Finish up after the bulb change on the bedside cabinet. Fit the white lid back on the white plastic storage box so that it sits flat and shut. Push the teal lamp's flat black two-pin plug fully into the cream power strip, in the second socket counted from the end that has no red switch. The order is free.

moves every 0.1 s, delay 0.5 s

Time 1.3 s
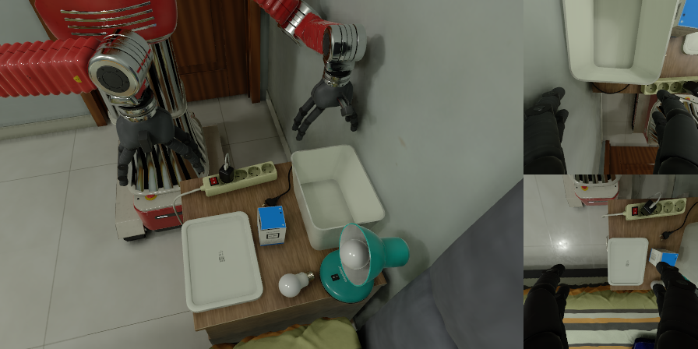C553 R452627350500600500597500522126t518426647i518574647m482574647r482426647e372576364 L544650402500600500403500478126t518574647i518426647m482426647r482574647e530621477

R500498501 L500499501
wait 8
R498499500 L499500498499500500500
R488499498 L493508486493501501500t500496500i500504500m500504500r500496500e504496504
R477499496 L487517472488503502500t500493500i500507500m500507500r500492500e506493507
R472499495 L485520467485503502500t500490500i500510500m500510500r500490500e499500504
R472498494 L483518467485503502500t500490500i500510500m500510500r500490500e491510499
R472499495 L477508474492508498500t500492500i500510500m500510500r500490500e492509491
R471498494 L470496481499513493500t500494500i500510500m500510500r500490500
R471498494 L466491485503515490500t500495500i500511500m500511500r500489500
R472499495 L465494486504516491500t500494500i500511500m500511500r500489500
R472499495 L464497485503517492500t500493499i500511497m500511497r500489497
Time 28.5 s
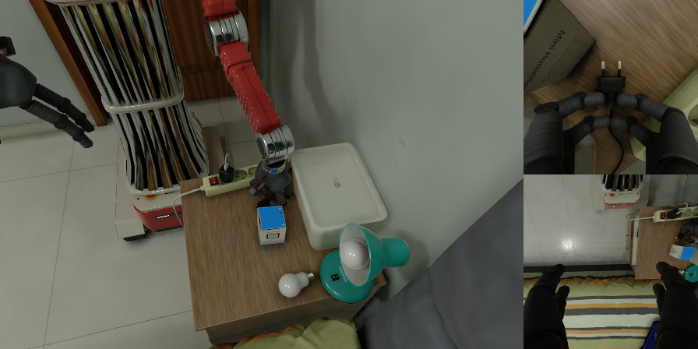C553 R411598341500600501597500522126t518426647i518574647m482574647r482426647e337559370 L509698378500600499423501564014t518514631i518485630m482493632r482507632e478614451

L500488504494512492500
L499486505493515490500
L500486504492515490500
L500486504492515490500t500491495m500517489r500483489
L500487504493514489500
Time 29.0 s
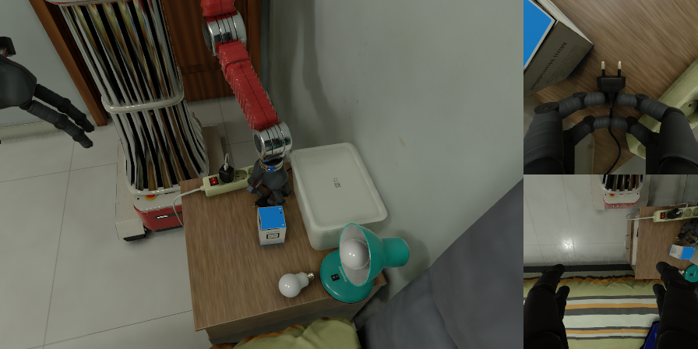C553 R411598341500600501597500522126t518426647i518574647m482574647r482426647e337559370 L508696378500600499424501565014t518514631i518485630m482493632r482507632e477614453

L499487504493515489500
L499487503493515490500
L499488503493514490500
L498488504492514489500
L498488504492514489500
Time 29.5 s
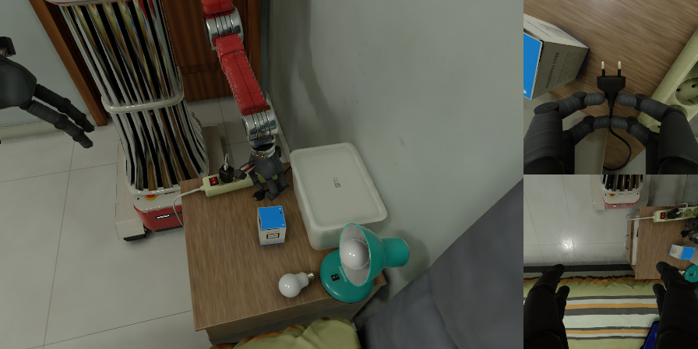C553 R411598341500600501597500522126t518426647i518574647m482574647r482426647e337559370 L509689380516597484446523581014t518514631i518485630m482493632r482507632e476618468

L499488504492514489500
L498489504493515490500
L498490504493515489500
L497490503492514490500
L497490504492514490500
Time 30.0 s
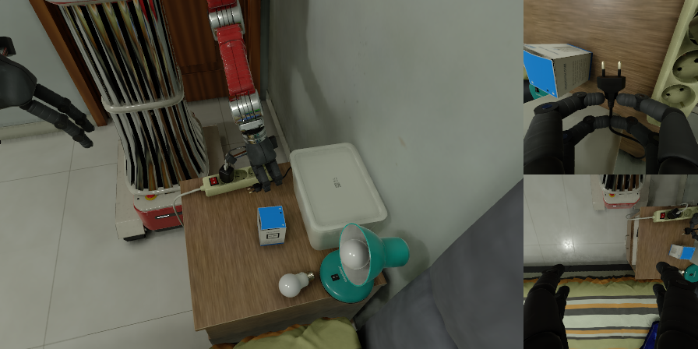C553 R410598341500600501597500522126t518426647i518574647m482574647r482426647e337559370 L508683381528589466475542587014t518514631i518485630m482493632r482507632e478619483

L497491505493515489500
L497491505493515489500
L496492504493515489500
L496492504493515489500
L496493504494514490500
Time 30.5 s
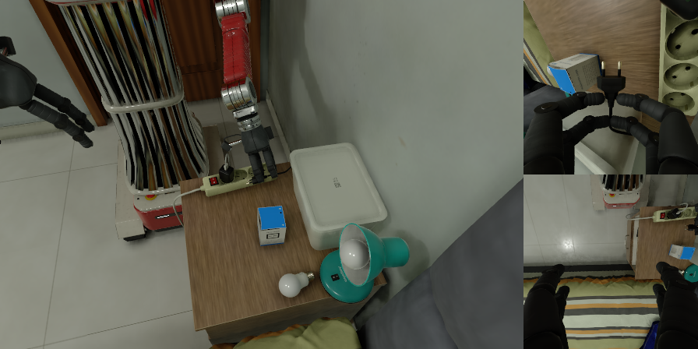C553 R410598341500600501597500522126t518426647i518574647m482574647r482426647e337559370 L507678382533578447507555584014t518514631i518485630m482493632r482507632e482617495

L497494505494514490500
L496495505493515489500
L496495505492515489500
L497495505492514489500
L497496505492514489500
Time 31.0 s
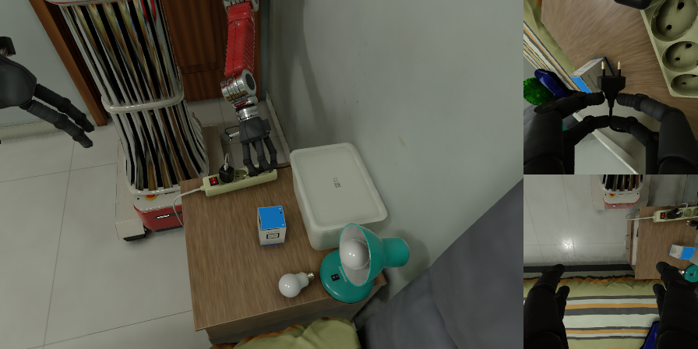C553 R410598341500600501597500522126t518426647i518574647m482574647r482426647e336559370 L505674383530564429540559570014t518514631i518485630m482493633r482507632e488613505

L497497505492514490500
L497498506492514490500
L497498506491514490500
L497498506491514490500
L497499506491514490500
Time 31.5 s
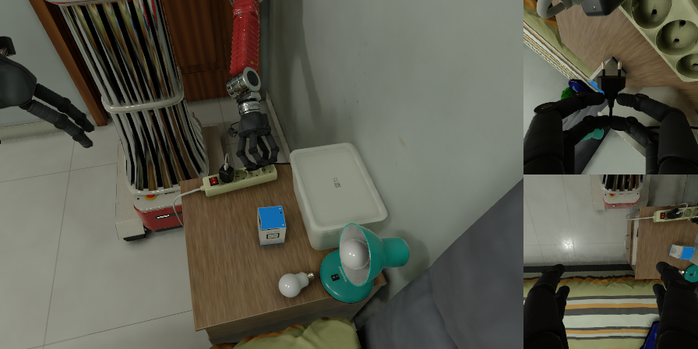C553 R410598341500600501597500522126t518426647i518574647m482574647r482426647e336559370 L503671385521549415567556549013t518514631i518485630m482492633r482507632e489610512

L498500506491514490500
L499501507491514490500
L499501507491515490500
L498502507491514490500
L498503507491514490500
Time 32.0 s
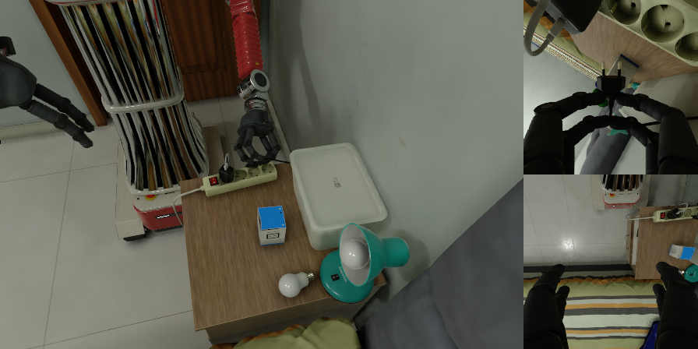C553 R410598341500600501597500522126t518426647i518574647m482574647r482426647e336559370 L501670388505533406586546521013t518514631i518485630m482492633r482507632e483611514

L498504507491514490500
L498504507491514489500
L498505507492514489500
L497506507492514489500
L497507508491514489500
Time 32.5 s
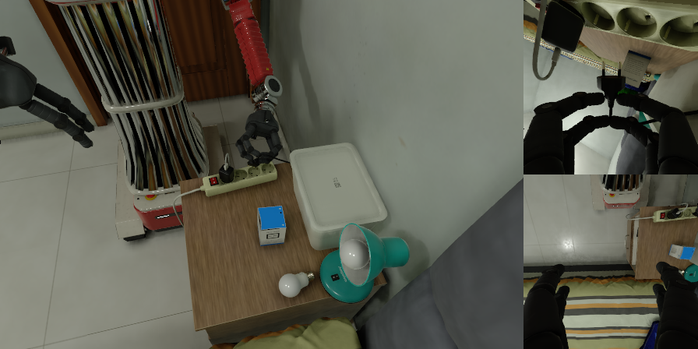C553 R411598341500600500597500522126t518426647i518574647m482574647r482426647e336559370 L499671391485518403595530491013t518514631i518485630m482492633r482507632e482613509

L497507507492512490500
L498504505495508493500
hold
L499499501500501500500
hold
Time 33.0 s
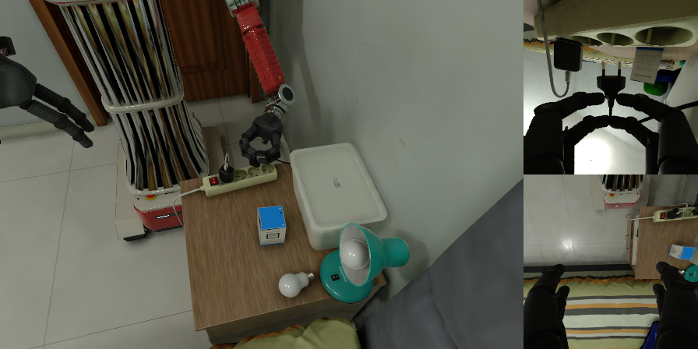C553 R411598341500600500597500522126t518426647i518574647m482574647r482426647e336559370 L497674395463509407593508464013t518514631i518485630m482492633r482507632e488614501

hold
hold
hold
L500503501497499502500
L500508503494498504500
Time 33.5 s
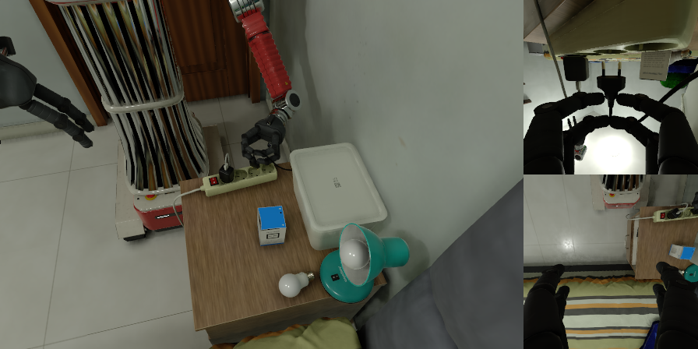C553 R410598341500600500597500522126t518426647i518574647m482574647r482426647e336559370 L496676397455506411589498455013t518514631i518485630m482492633r482507632e490614497

L500511502495498503500
L500510501498499501500
L500509500
L500508500
L500508500
L500508500
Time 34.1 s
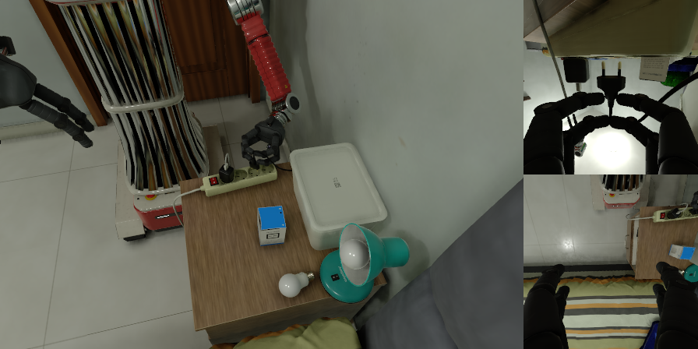C553 R411598341500600500597500522126t518426647i518574647m482574647r482426647e336559370 L496678397457500410590499457013t518514631i518485630m482492633r482507632e489616491

L500509501
L500510501
L500510501
L499511502
hold
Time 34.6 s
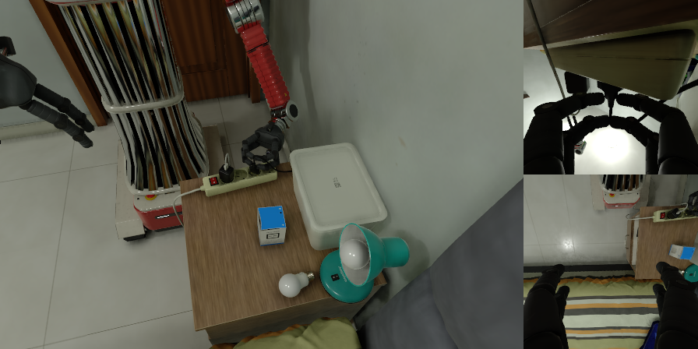C553 R410598341500600500597500522126t518426647i518574647m482574647r482426647e336559370 L497683397457499410590499457013t518514631i518485630m482492633r482507632e490616482

hold
hold
hold
L499504502r500484490
L498501502t500496497i500509496m500510492r500491494
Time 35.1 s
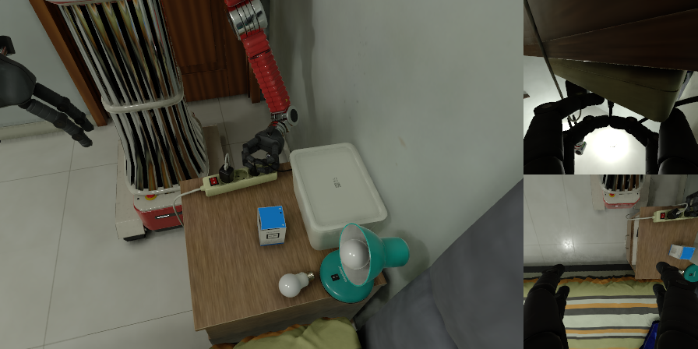C553 R410598341500600500597500522126t518426647i518574647m482574647r482426647e336559370 L497687397457498410590499457014t518514631i518484630m482492633r482507632e492614472

L498500502t500504500i500500499m500496497r500506498
Lt500509500i500493500m500485497r500516498
L499500501t500510500i500492500m500483498r500518499
L500498501t500508501i500493501m500487500r500513501
L501496506t501503500m500495500
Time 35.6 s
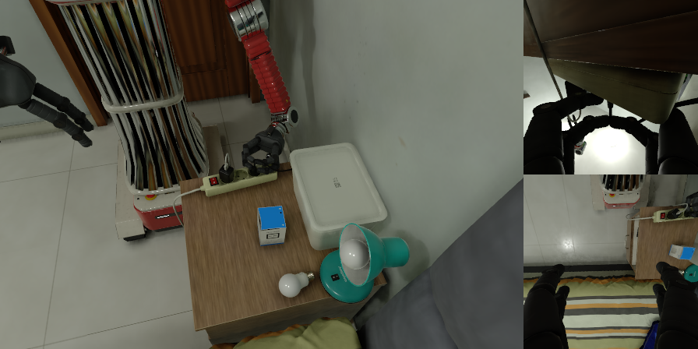C553 R410598341500600500597500522126t518426647i518574647m482574647r482426647e336559370 L497687397457499410590499457014t518514631i518483630m482492633r482507632e492615475

L502493512t501500499i500499500
L501488516t500499499
L500483517t500499500r500499500
L498477517
L496472518
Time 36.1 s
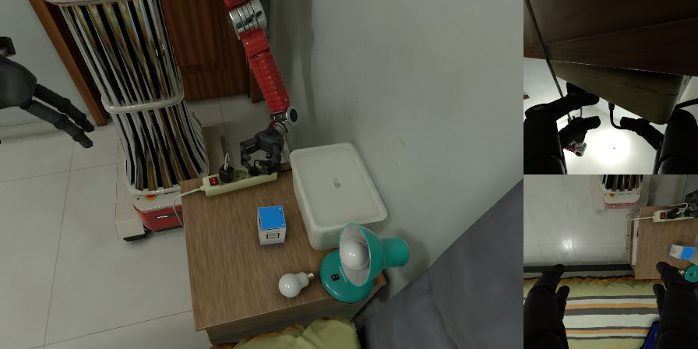C553 R411598341500600501597500522126t518426647i518574647m482574647r482426647e337559370 L497687397457499410590499457033t518525631i518476630m482476630r482523630e491616478

L494467519
L493466519
L494476512
hold
L500498500
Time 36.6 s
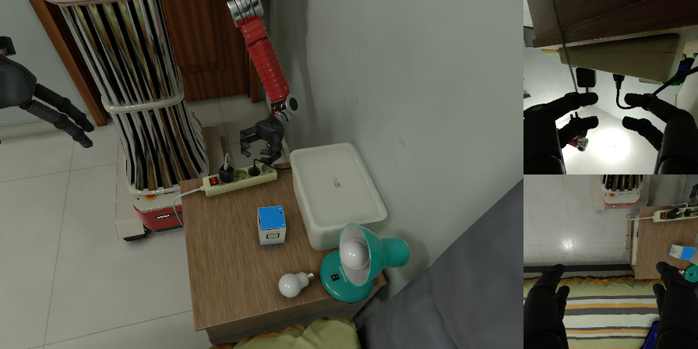C553 R411598341500600501597500522126t518426647i518574647m482574647r482426647e337559370 L497679405457500410590499457032t519524631i518476630m482476630r482524631e488614500

hold
hold
hold
L500500500
hold
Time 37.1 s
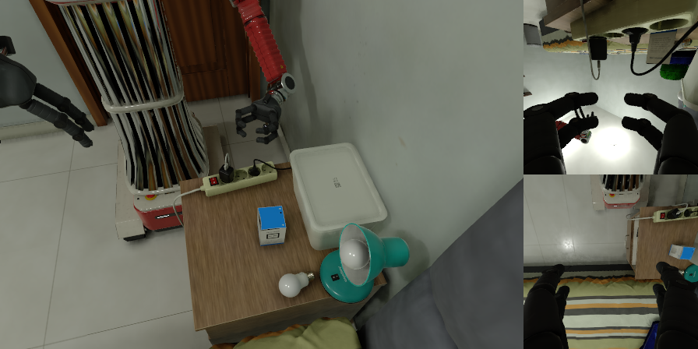C553 R411598341500600501597500522126t518426647i518574647m482574647r482426647e337559370 L494668411457500410590499457032t519524631i518476630m482476630r482523631e486611513

hold
hold
hold
hold
hold
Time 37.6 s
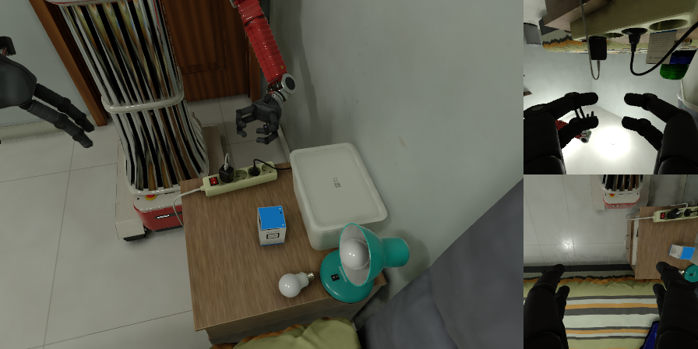C553 R410598341500600500597500522126t518426647i518574647m482574647r482426647e336559370 L494668411457499410590499457032t519524631i518476630m482476630r482523631e486611513

hold
hold
hold
hold
hold
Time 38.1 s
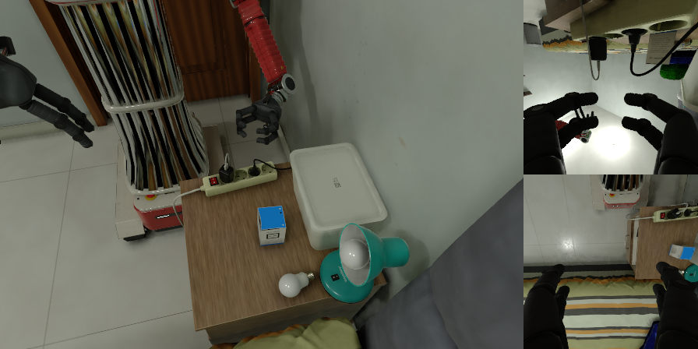C553 R410598341500600500597500522126t518426647i518574647m482574647r482426647e336559370 L494668411457499410590499457032t519524631i518476630m482476630r482523631e486611513

hold
hold
hold
hold
hold
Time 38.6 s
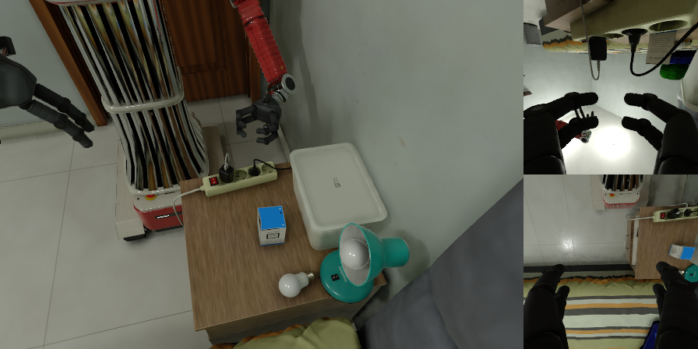C553 R410598341500600500597500522126t518426647i518574647m482574647r482426647e336559370 L494668411457499410590499457032t519524631i518476630m482476630r482523631e486611513

done
